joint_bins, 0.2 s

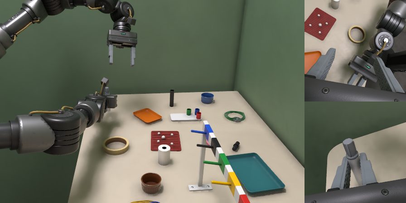R joints 78 -16 -102 64 -3 -5 -95, 526 366 86, 20 94 -27, 98 -21 0, 18. L joints 129 39 -131 73 -52 67 63, 591 292 264, -5 -64 -77, -98 -12 17, 72. Torso joints 609. Base. Camera 566 -816 619, 12 90 -43, 99 -12 1

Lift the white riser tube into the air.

133 145 132 165 125 92 135 0 123 129 128 129 137 136 113 97 128 128 128 128
